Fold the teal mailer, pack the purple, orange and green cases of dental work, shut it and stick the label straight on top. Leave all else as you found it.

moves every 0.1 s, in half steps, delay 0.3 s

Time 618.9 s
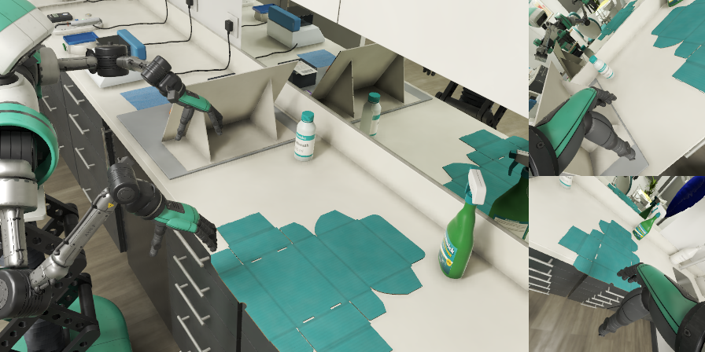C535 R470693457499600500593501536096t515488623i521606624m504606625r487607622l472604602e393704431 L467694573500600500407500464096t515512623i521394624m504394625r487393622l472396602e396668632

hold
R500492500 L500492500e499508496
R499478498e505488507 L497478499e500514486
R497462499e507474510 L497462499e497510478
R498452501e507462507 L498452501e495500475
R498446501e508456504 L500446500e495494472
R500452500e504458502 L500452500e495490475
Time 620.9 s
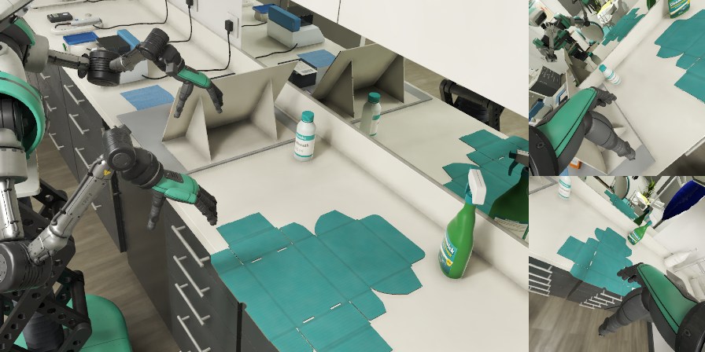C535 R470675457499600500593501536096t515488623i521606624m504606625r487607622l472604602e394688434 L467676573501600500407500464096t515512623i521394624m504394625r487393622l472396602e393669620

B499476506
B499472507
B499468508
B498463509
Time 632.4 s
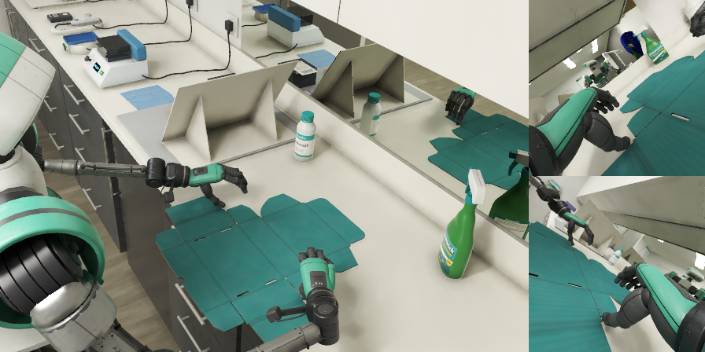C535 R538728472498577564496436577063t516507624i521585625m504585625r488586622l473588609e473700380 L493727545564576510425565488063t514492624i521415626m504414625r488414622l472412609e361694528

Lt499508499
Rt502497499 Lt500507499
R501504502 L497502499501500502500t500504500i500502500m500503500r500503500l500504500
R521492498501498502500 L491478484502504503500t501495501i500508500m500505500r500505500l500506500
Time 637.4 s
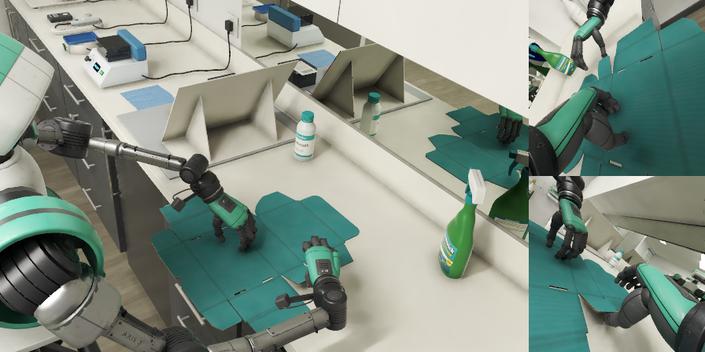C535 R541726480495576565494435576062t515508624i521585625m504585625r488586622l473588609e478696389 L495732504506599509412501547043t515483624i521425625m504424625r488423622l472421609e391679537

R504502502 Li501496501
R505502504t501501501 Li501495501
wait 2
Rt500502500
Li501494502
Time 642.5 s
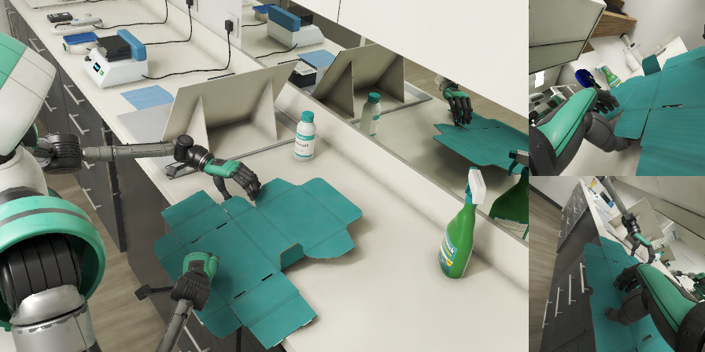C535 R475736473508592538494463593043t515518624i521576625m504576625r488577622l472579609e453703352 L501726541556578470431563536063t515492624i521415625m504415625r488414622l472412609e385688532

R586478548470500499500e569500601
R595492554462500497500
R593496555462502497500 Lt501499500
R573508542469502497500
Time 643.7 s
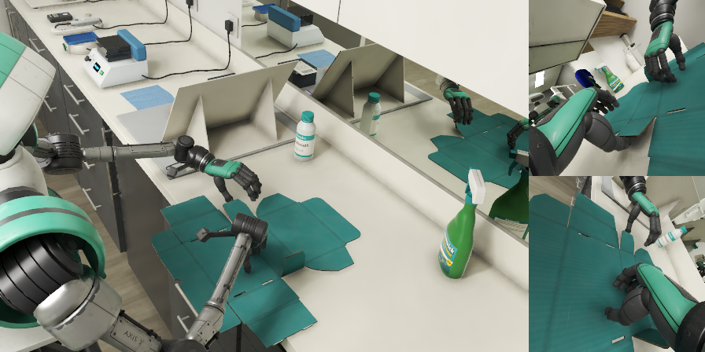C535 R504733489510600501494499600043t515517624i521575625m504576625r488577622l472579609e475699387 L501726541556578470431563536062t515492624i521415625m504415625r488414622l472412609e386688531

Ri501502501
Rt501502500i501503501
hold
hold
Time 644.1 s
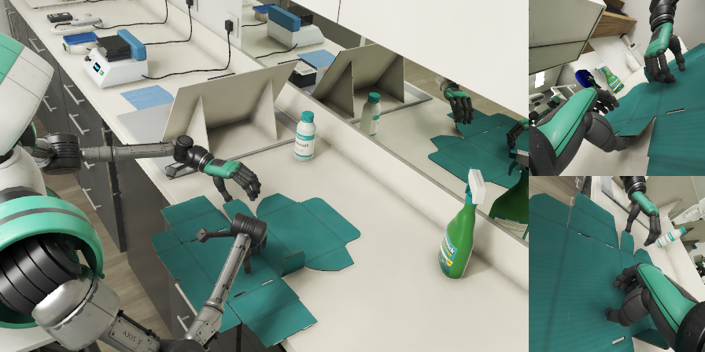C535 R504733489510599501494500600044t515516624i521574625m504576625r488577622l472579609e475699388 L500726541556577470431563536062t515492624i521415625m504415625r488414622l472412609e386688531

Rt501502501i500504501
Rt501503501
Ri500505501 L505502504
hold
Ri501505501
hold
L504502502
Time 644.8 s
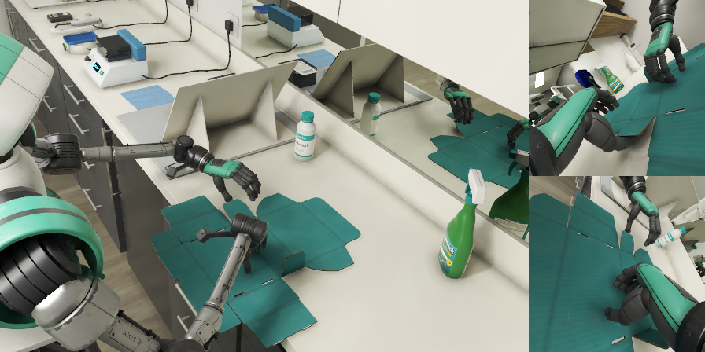C535 R504733489510599501494499600043t515517625i521575625m504576625r488577622l472579609e475699388 L500726541556577470431563536062t515492624i521415625m504415625r488414622l472412609e386688531

L506500498i500503500m500502500r500502500l500503500
Ri501506501 L513494487503504505500t500494500m500501500r500506500l500507500
L519486475507508510500t500488500i500506500m500503500r500506500
L522478473507508514500t501482499i500508500m500504500
Rt501503499 L522474475507506514500t500501500i500499500m500501500r500498500l500497500e512470521
Ri500507500 L524474474509506513500
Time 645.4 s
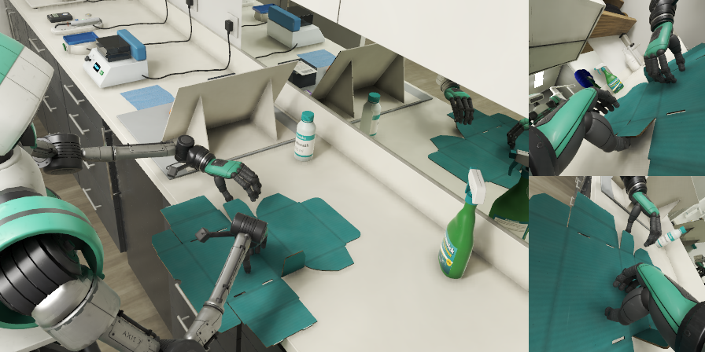C535 R504733489510599501494499600043t515517625i521575625m504576625r488577622l472579609e475699388 L501725540554579470431562538060t515492624i521417625m504416625r488416622l473415609e386688532

L526478470509508516500t500510500
L526486467509508516500t501505500
L528492466509506513500
Ri501507501 L528500464509506513500
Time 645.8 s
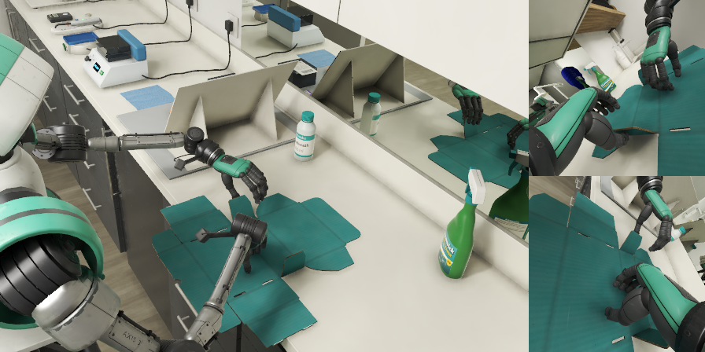C535 R504733489510599502494499600043t515517624i521575625m504576625r488577622l472579609e475699387 L505720534545585473428552545054t514487624i521419625m504418625r488418622l472416609e390682535

L528506464509506513500t502498500
Rt501503501 L528514464508506512500t502497500
L528520466508508512500t502496500
L526528470509508513500t501496500
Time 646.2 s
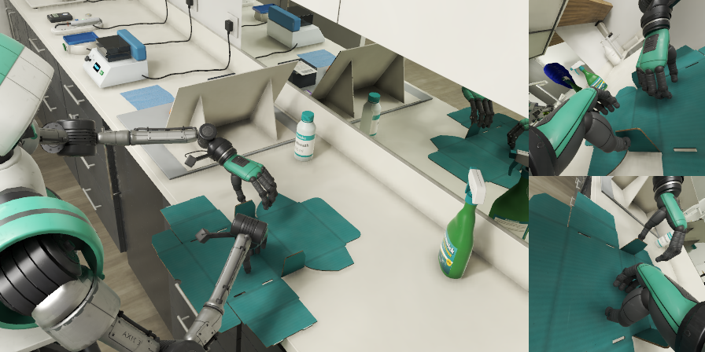C535 R504733489510599502494499600043t515517624i521576625m504576625r488577622l472579609e475699387 L510718526534591477425541552061t514493624i521417625m504417625r488417622l472415609e397678535

L522534473509506513500t501496500
Rt501502500 L519538478508506512500t501496500
L513532484508506512500t500496500i500503500m500503500r500503500l500504500
Ri500506501 L505478497t500494500i500505500m500505500r500505500l500505500
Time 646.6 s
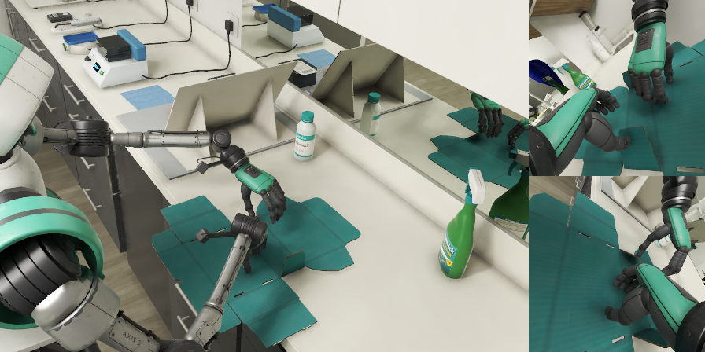C535 R504733489510599501494500600043t515518624i521576625m504576625r488577622l472579609e475699387 L515722518524595482425530559059t515492624i521417625m504417625r488417622l472415609e406676531

L493422507t500491500m500502500e480468535
Rt500501500 L468412507501494497500t501480497i500510499m500505499
L447434497500486493500t502472494i500515498m500508498
L434468489499474488500t499505500i500499500m500501500
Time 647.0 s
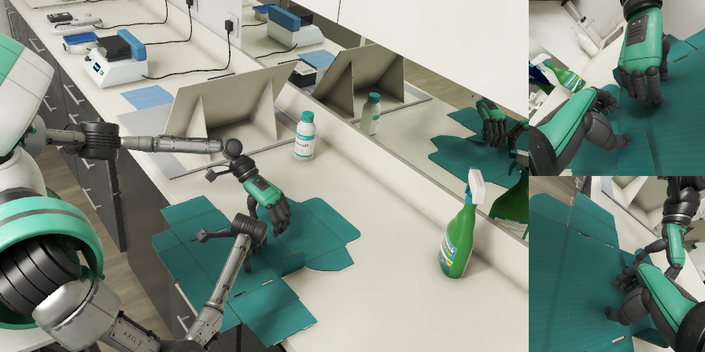C535 R504733489510599501494499600043t515518624i521576625m504576625r488577622l472579609e475699387 L517725514516598486425521563053t516487624i521420625m504420625r488419622l472418609e411674529

R499526498497500499500 L431494484499462484500
Ri500507501 L431510477496458481500
L435514472495460482500
L439516467495462482500e413536489
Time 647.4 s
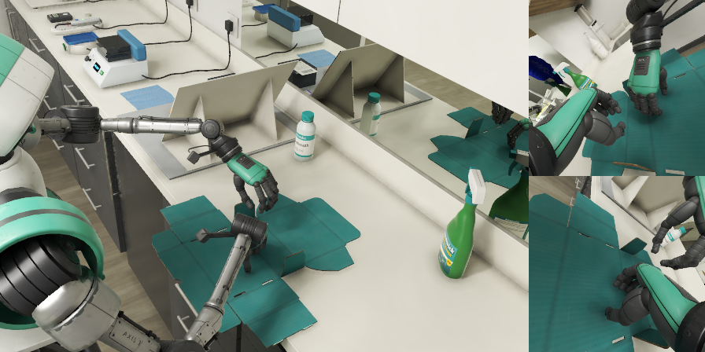C535 R504733489510599502494499600043t515517624i521576625m504576625r488577622l472579609e475699387 L507710514523597490420525555022t517466621i521431624m504426624r488422622l472420609e395670540

Rt501502501i501508501 L446518467498464482500e420564468
L446520467498462482500
L442524465498458482500
L441524463498456479500
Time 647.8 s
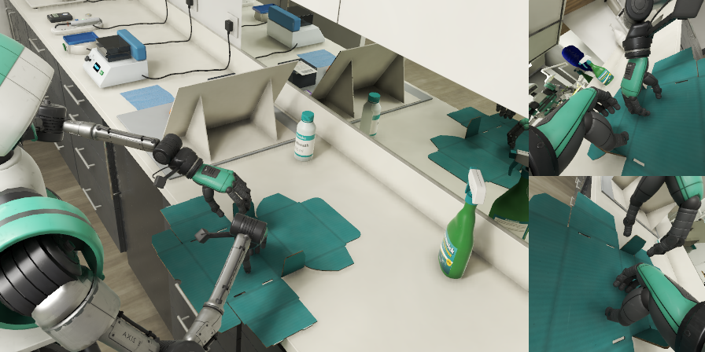C535 R504733489511599502494499600043t514517624i521576625m504576625r488577622l472579609e475699387 L492712508539592497412538528046t515484624i521423625m504422625r488422622l472420609e372674543

Rt501501500 L440524466498454479500
L437526465499454481500
L436528464499454481500
Rt502501500i501508501 L438530460499456481500e429536357
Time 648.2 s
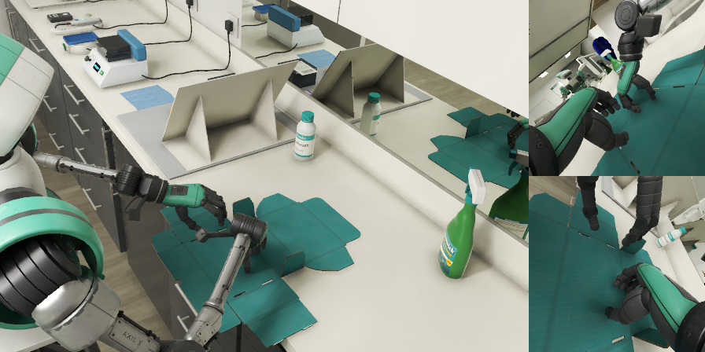C535 R504733489511599501494500600043t515518625i521576626m504576625r488577622l472579609e475699387 L479715500551585508414551501047t515484624i521422625m504422625r488422622l472420609e355691529

L440534454499458484500e441516368
L452550455500470490500
L472574466
Rt502500500 L502572492500496500500
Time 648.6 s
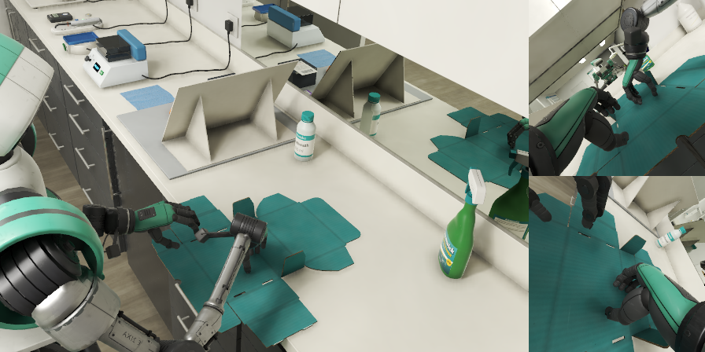C535 R504733489511599501494499600043t515518625i521576626m504576625r488577622l472579609e475699387 L465720491559577524428564474047t515484624i521422625m504422625r488422622l472420609e338703501

L531542517t500499500l500502500
L536504524498502504500t500495500i500504500m500505500r500505500l500505500
L519474514497506509500
L510460508493510515500t500500501i500504500
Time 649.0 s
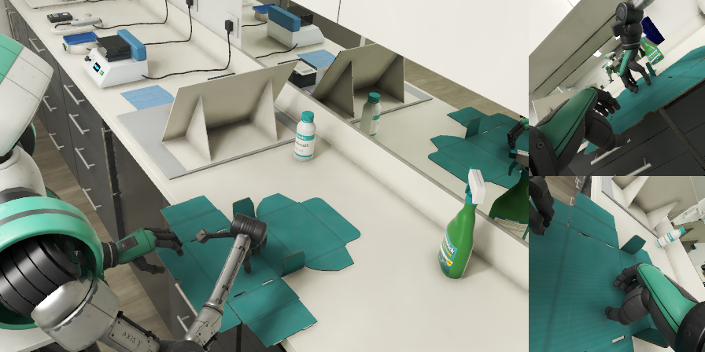C535 R504733489511599502494499600043t515518625i521576626m504576625r488577622l472579609e475699387 L459732484559574532435568465047t515484624i521422625m504422625r488422622l472420609e333703488

L511460509489510522500t500495500i500501500m500499500r500503500l500503500
Ri501508500 L518464512488510525500t501485498i500504500m500501500
L526464514486510526500t501472494i500509498m500504498r500502500
Rt501500500 L530468518488510528500t502470492i500511497m500506498
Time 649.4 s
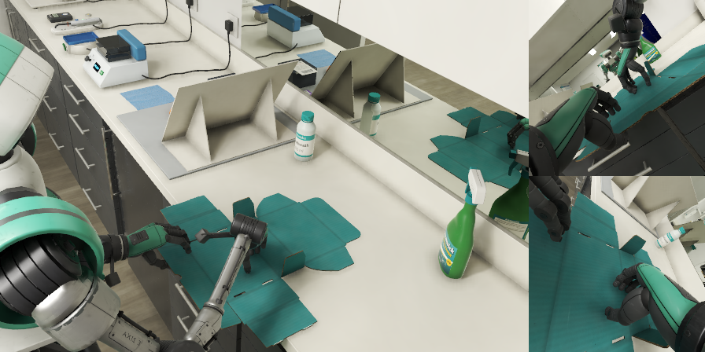C535 R504733489511599502494499600043t515518624i521576626m504576625r488577622l472579609e475699387 L463729487556578528430563466043t515485624i521426625m504427625r488426622l472424609e337705490

L535472522488512528500t502480495i500506499m500503499
Rt501499500 L537476526489512527500t500509502i500493502m500497502r500498500l500498500
L538480530490510528500t499516504
L537486533493510525500t498516502m500497501
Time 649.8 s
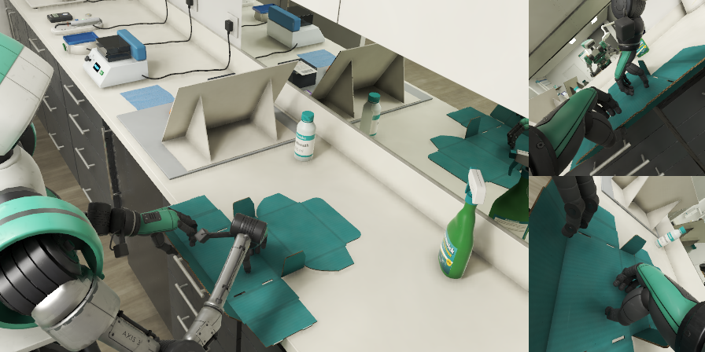C535 R504733489511599501494499600043t515518624i521576625m504576625r488577622l472579609e475699387 L467722489541589517417545466023t515471623i521435623m504430624r488429622l472427609e346707498

Ri501507501 L537494536494510516500t497507500
R499526498 L536500538497508509500
Rt501498501 L534506540499508506500t496495500
L535512537498508501500t496491500
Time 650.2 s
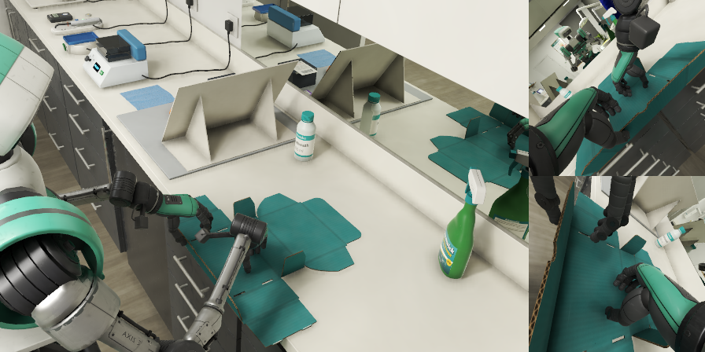C535 R504733489511599502494499600043t515519624i521577625m504576625r488577622l472579609e475699387 L473718494524597508407525472042t517485625i521428625m504427625r488427622l472425609e362708506

Ri501506501 L532518536500508500500t495489500
Rt501497501 L529526536500510500500t495489499
Ri501505501 L527532535500510500500t494492499i500497500m500497500r500497500l500497500
L514522527500506500500t495496498i500494500m500495500r500495500l500495500
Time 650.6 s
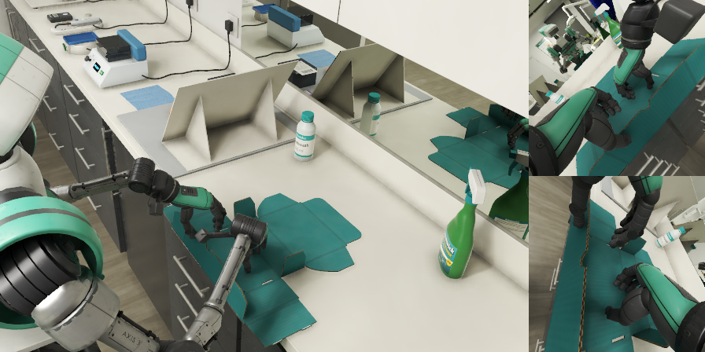C535 R504733489511599502494499600043t515519624i521577625m504576625r488577622l472579609e475699387 L480718500520598504405521479046t518488625i521428625m504427625r488427622l472425609e369706511

L497502517i500495500
Rt500496500 L480492509t494497499e476492514
L462488502t495498499e463492513
Ri502505501 L449494503t497499500
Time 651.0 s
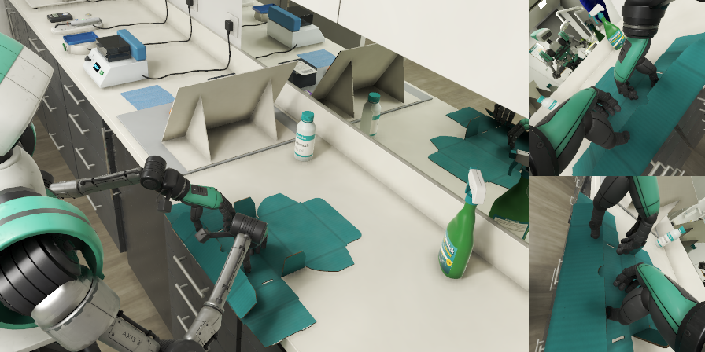C535 R504733489511599501494499600043t515519624i521577625m504576625r488577622l472579609e475699387 L484721505520598503403521485044t517484625i521425625m504425625r488424622l472422609e371705514

L441504509
Rt500497501 L439514517t499500500
L440522526t500501500
Ri501506501 L448522526t501501500
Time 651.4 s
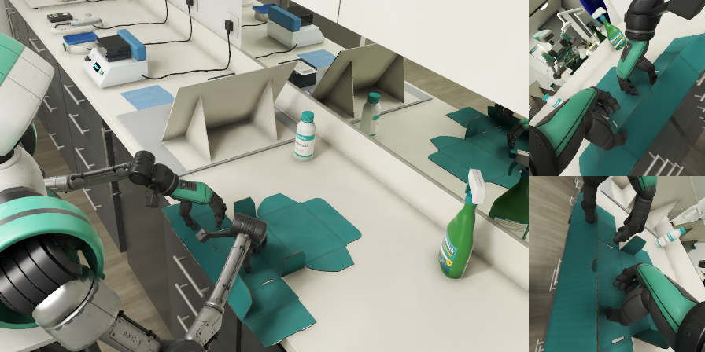C535 R504733489511599502494499600043t515517624i521576625m504576625r488577622l472579609e475699387 L476718505521598503403521486044t512482624i521422625m504422625r488422622l472420609e364703516

L454518522
L471512515t503501501
L490506507
Ri501506500
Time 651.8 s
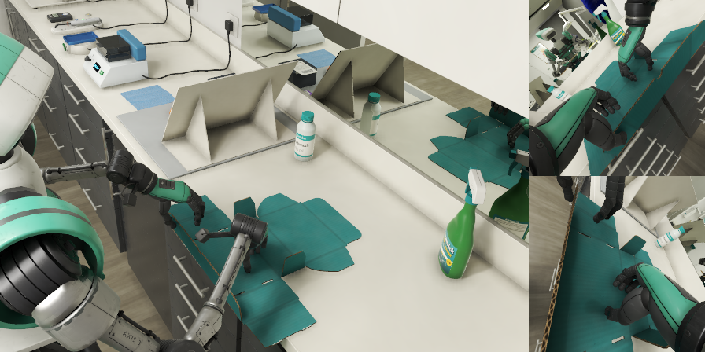C535 R504733489511599502494499600043t516518625i521576626m504576625r488577622l472579609e475699387 L463721509521598503403521485045t512483624i521422625m504422625r488422622l472420609e348698519

Rt499496500
hold
hold
L503500505500502500500
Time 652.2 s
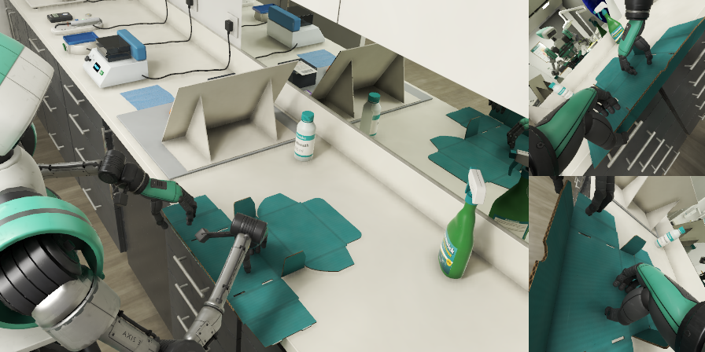C535 R504733489511599502494499600043t515518625i521576626m504576625r488577622l472579609e475699387 L459723511521598503403521485046t515484625i521422625m504422625r488422622l472420609e343695519

L507500522500506500500
L513498537499510503500
L527494535499516503500
L539490522499518503500
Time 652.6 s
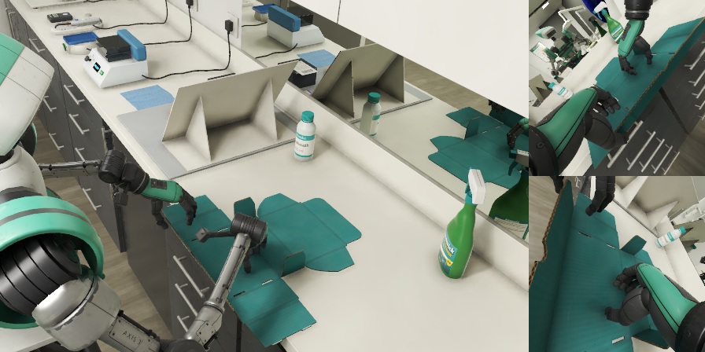C535 R504733489511599501494499600044t515517624i521576625m504576625r488577622l472579609e475699388 L459723511521598503403521486046t515484625i521422625m504422625r488422622l472420609e343695520

Ri502506501 L544486508499520503500
L545486498499520503500t499499499
L544488489499520503500
L542490481499520503500t500498499
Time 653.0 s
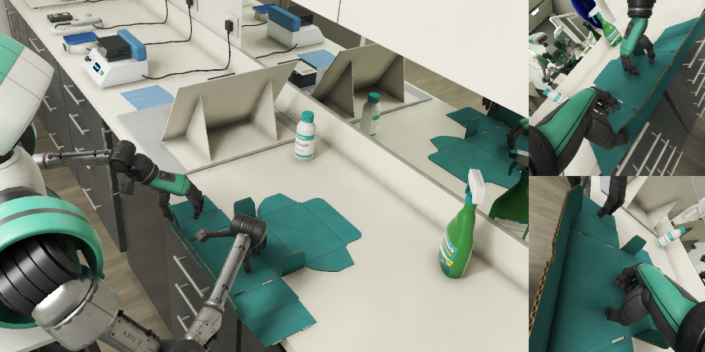C535 R504733489511599501494499600044t515517624i521576625m504576625r488577622l472579609e475699387 L464721517519598501402519496048t516485625i521422625m504422625r488422622l472420609e348692526

L540494473499518503500t500497499
L537498465501518504500
Rt499497501 L528502459501520504500t501497500
L522506454499520503500t501497500
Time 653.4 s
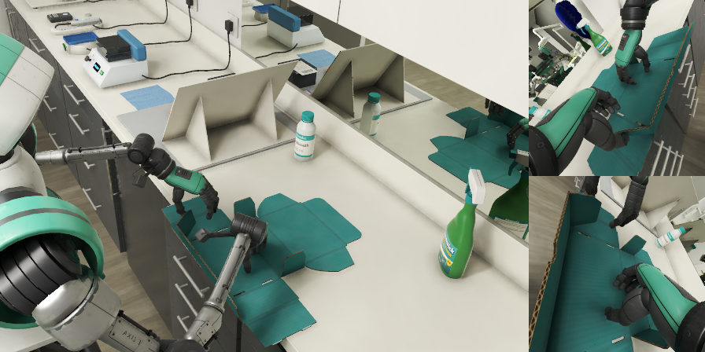C535 R504733489511599501494499600044t515517624i521576625m504576625r488577622l472579609e475699387 L473719515517599498402517511049t514486624i521422625m504422625r488422622l472420609e359692529

L513510452499518503500
Ri501506501 L508514451499518503500
L502522453499520503500t502498501
L494526453501520504500
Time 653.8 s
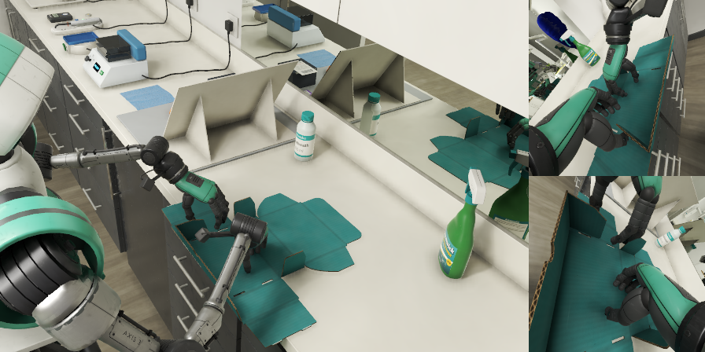C535 R504733489511599501494499600043t515518624i521576625m504576625r488577622l472579609e475699387 L479719506514599497404514526047t514484624i521422625m504422625r488422622l472420609e369694528

L488528457501518504500
Rt498496500 L485526467499516503500
L494502492
Ri501505501 L508476519t502501500
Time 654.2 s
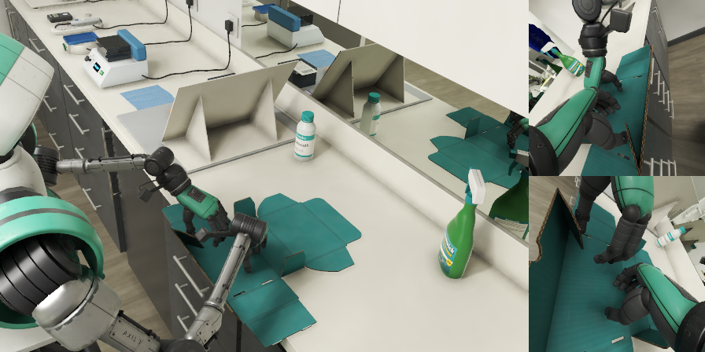C535 R504733489511599501494499600043t515518625i521576625m504576625r488577622l472579609e475699388 L478723495511599496409511540045t515483624i521422625m504422625r488422622l472420609e372696527

L509460542500500500500
L498458554t501502500
L481458554t500502500
R495520493t499495501i501508501m500502501r500501500l500501500 L473460545t499499500r500501500l500501500
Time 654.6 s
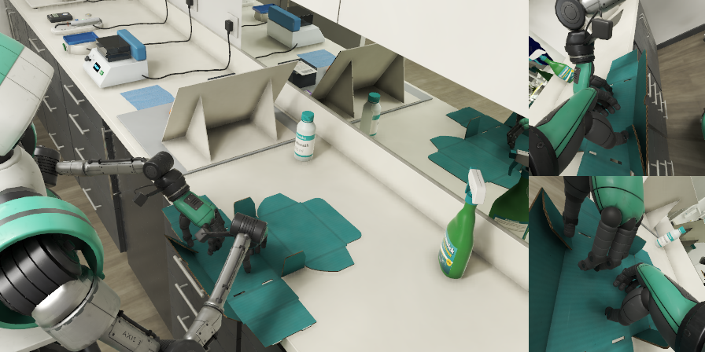C535 R504733489511599502494499600044t515517624i521576625m504576625r488577622l472579609e475699387 L477723492509599495412511546045t515482625i521422625m504422625r488422622l472420609e372695527

R475492478498506501500m500502501 L497448524501500502500t500494499i500502500m500501500
R457460459504514502500t500495500m500502500 L534442503507500503500t499499500
R476440434510526500500t501501499i500500499 L565478482513500505500i500501500
R504448410512534504500t501503499i499495499 L578528469518500505500m500501500
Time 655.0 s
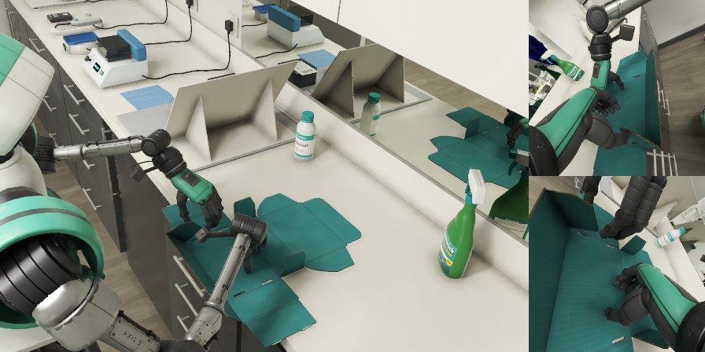C535 R504733489511599502494499600045t514516625i521577626m504576625r488577622l472579609e475699387 L473714503509599495412511546046t516484625i521422625m504422625r488422622l472420609e369690533

R531468401512536504500i499495499 L555572474515498504500t500501500
R548482400512534504500 L524596489512498504500
R553488401512534504500e462486409 L504594499
R546490401512536504500t500501500i500499500e454486415 L498576501
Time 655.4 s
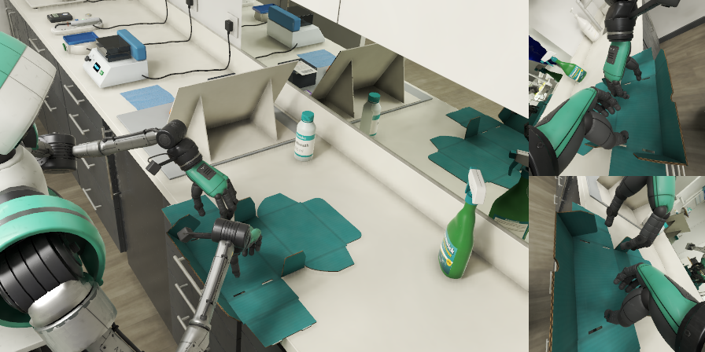C535 R499723476510599506512493599051t515514624i521581626m504578625r488578622l472580609e471701372 L485710501506600504412504547043t515482625i521424625m504423625r488423622l472421609e384689531

R517496401511536502500 L497552499
R484504406511532502500 L499532498502500499500
R463506428506520501500 L499520498
R457508454500508500500 L497518499
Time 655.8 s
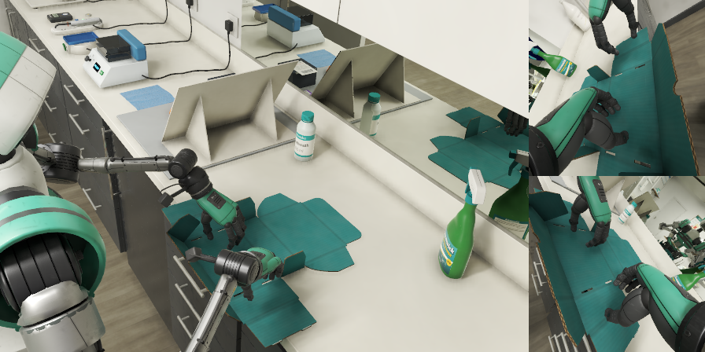C535 R510720455509599513538484591048t515515624i521578625m504578625r488578622l472580609e463698352 L488728500504600509411500546043t515482624i521424625m504424625r488423622l472421609e385693527

R471506479 L496520501
L497522502
hold
hold
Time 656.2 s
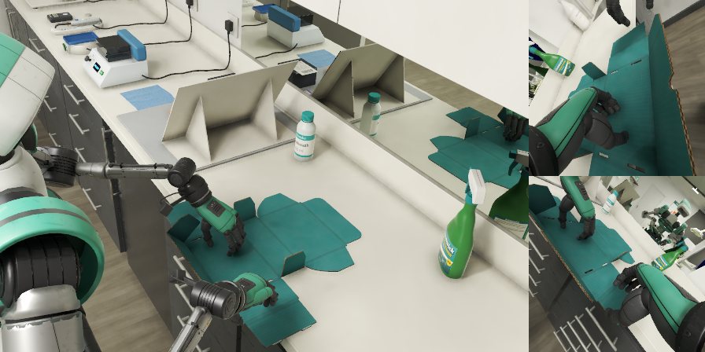C535 R504721439511598517552480583047t515516624i521578625m504578625r488578622l472580609e448694338 L488732499506599509411501546043t515482624i520425625m504424625r488423622l472421609e384694526

Li501498501
hold
Li501497501
hold
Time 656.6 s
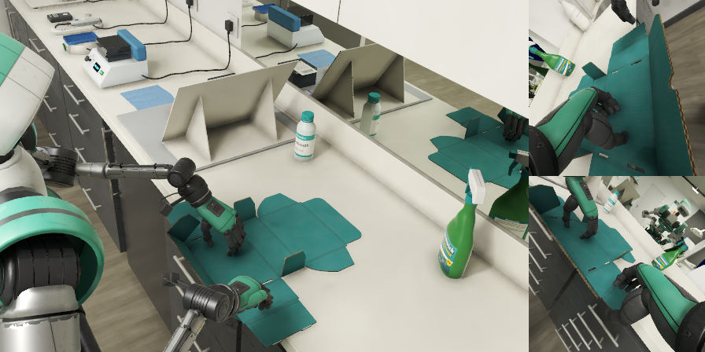C535 R502722438511598517552480583047t515516624i521578625m504578625r488578622l472580609e447693337 L488732499506599509411501546043t515483624i520425625m504424625r488423622l472421609e384695526

R498504504 Li502496501
R474526518503502501500
R449542535
R453528544502502499500
R477502547 Li501495501
R517482542500498500500 Li501495501
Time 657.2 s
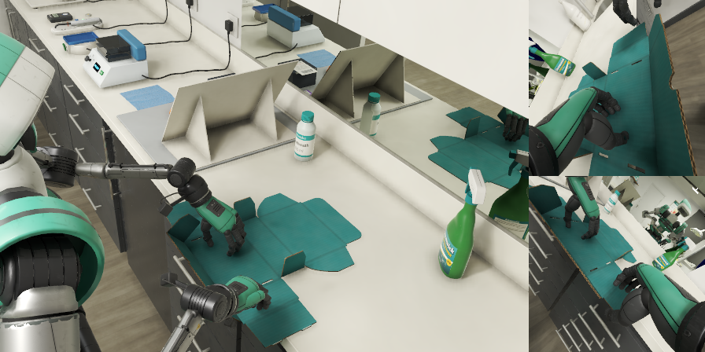C535 R500724440511598517552480583047t515516624i521578625m504578625r488578622l472580609e445695337 L488732499506599509411501546043t515483624i521426625m504424625r488423622l472421609e383695526

R545470537498494501500 Li501495501
R547474533498486501500 Li501495501
R539480532498482501500 Li501495502
R527484535497480502500t500501500
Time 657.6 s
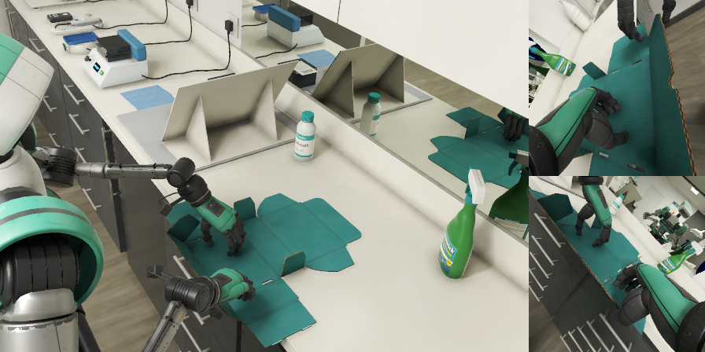C535 R495725449511598518552479583047t515516624i521578625m504578625r488578622l472580609e443701345 L488732500506599509411502546043t515482624i521425625m504424625r488423622l472421609e383695526

R518484541497480502500
R509486545498480501500 Li501493501
R501488548498482501500t500503500
R493494546497482502500 Li501492501
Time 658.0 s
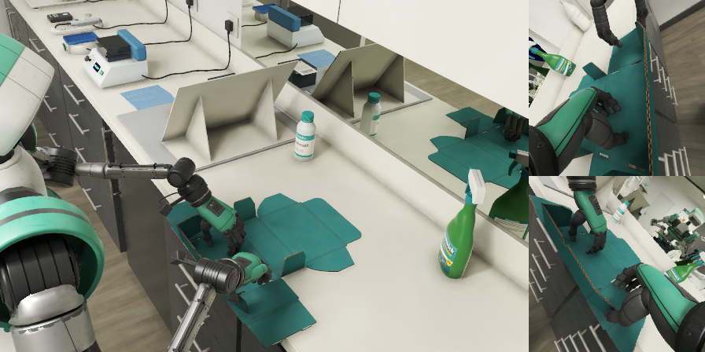C535 R502721456508598517542481589049t515514624i521578625m504578625r488578622l472580609e457701352 L488732499507599509411502546043t515483624i521426626m504424625r488423622l472421609e383695526

R484498545497480502500t501504500
R475502541498480501500e510506536
R466504538498480501500t502504500 Li501492500
R458508531497482502500 Li502491500
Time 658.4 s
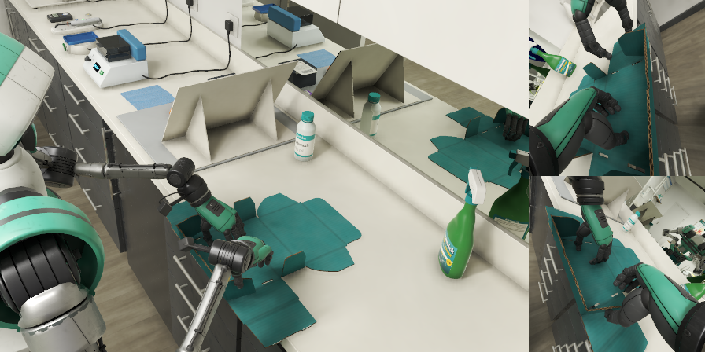C535 R502719466505599515529484594049t514514624i521578625m504578625r488578622l472580609e465701361 L488732499507599509411502546043t515482624i521426626m504424625r488423622l472421609e383695526

R455514526497482502500
R453520520497480499500t502502500
R454526514497480499500 Lt499501500i501492501
R456532506498482501500
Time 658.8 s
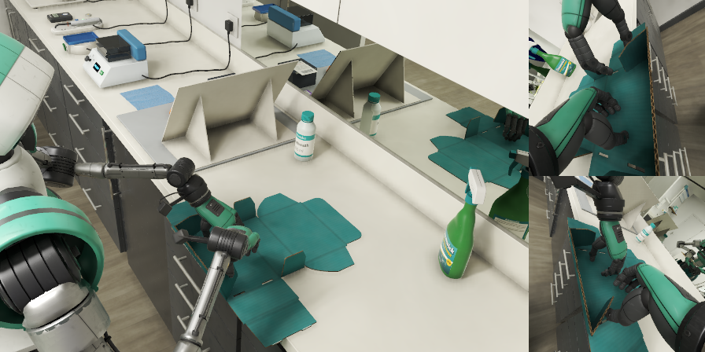C535 R494719474502599514514486598046t514517624i521578625m504578625r488578622l472580609e467702368 L488732500507599509411502546042t515482624i521425625m504424625r488423622l472421609e383695526

R463530499498486501500t502500500 Lt499502500
R491504497498492501500t502499500
R517474496 Li501491501
R537456487t502498500
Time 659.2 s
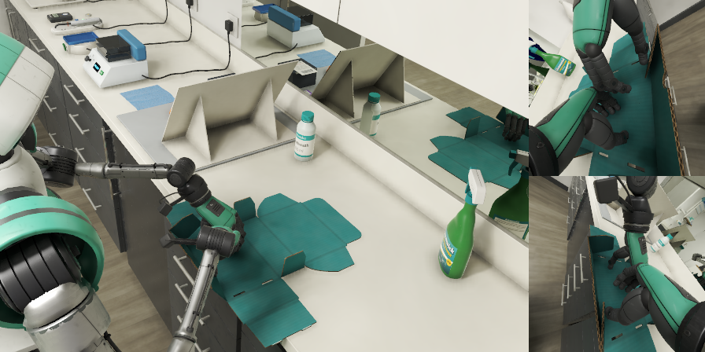C535 R484724477500599512500488599044t515518624i521578625m504578625r488578622l472580609e466703369 L488732500506599509411502546043t515482624i521424625m504424625r488423622l472421609e383695526

R541454472t501498500 Lt499502501
R536458456t500498500 Li501491502
R528460452498498501500t499503500i500497500m500497500r500497500l500498500
R533446470497494499500t499509500i500492500m500492500r500491500l500492500
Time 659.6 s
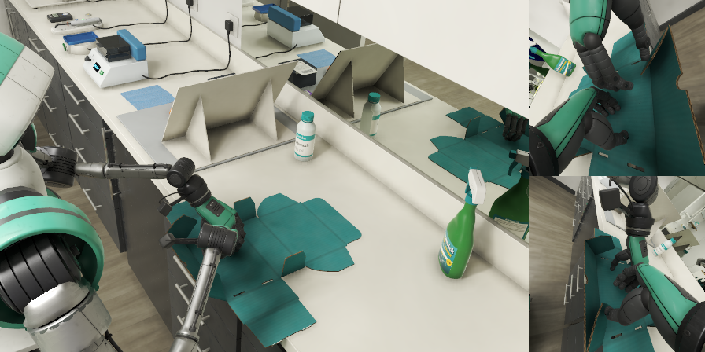C535 R485721475500599511496489599045t516518624i521578625m504578625r488578622l472580609e469701369 L488732500506599509411502546043t515482624i521424625m504424625r488423622l472421609e383695526

R548432496499488498500t499508500i500491500m500491500r500492500 Lt499502500
R569454523497474495500t500509498i500496499m500498499e551476557 Lt500502500i502490501
R584488542494458495500t499500500i500498500m500499500r500498500e554472582
R592506549494452495500t499502500i500496500m500496500r500497500l501496500e552464590 Li502490500
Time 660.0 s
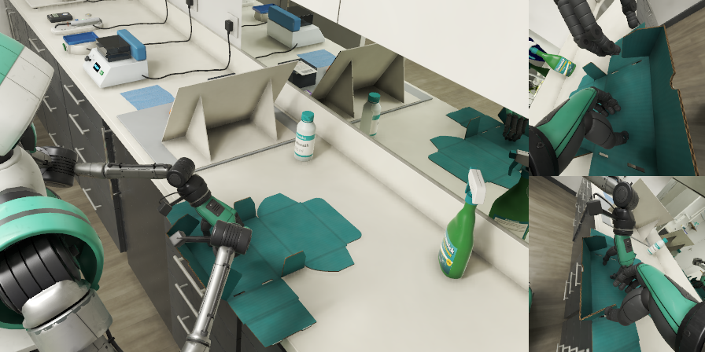C535 R492710466500599511494489599040t516519624i521574625m504575625r488575622l472577609e473696363 L488732499507599509411502546043t514483625i521425626m504424625r488423622l472421609e383695526

R594510549494452492500i500497501m500496501r500497500
R592516546494452492500t500503500i500497500m500496500l500497500
R589522545494454492500t501512497i500494498m500497499 Li501490500
R576542540495462493500t500501501i500499500m500498500
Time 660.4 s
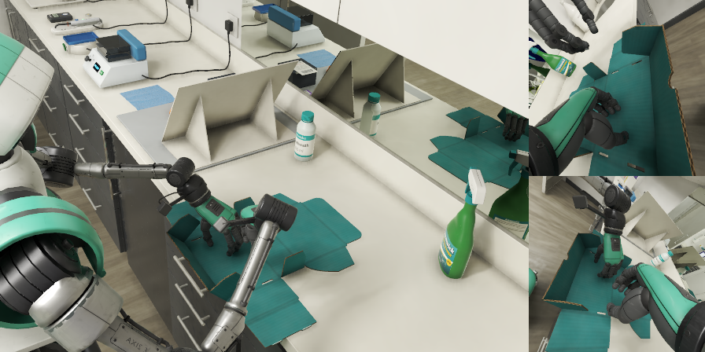C535 R509705473501600507467493594030t515525624i521569625m504570625r488569622l472571609e485689379 L488732500507599509411502546043t515483625i521425626m504424625r488423622l472421609e383695526

R561562533498472494500t500503500i500497500m500498500 Li501490501
R537572518499486496500t501508498i500495499m500496499 Lt500502500i501490501
R516568506t500498500i500502500m500501500
R507546500t500495501
